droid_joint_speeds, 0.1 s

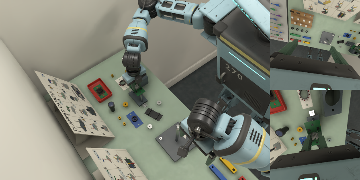R joints 92 72 -91 114 81 -79 -47, 399 -374 115, 0 1 -100, -100 0 0, 23. L joints 115 22 -70 83 98 -115 65, 485 116 405, 0 0 -100, 0 -100 0, 110. Torso joints 489. Base. Camera 761 294 1208, -26 -50 -83, -81 58 -9

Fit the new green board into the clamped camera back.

[-0.06, -0.02, -0.02, -0.03, -0.05, 0.07, 0.00, 0.90, 0.00, 0.00, 0.00, 0.00, 0.00, 0.00, 0.00, 0.00, 0.000, 0.000, 0.000, 0.00]
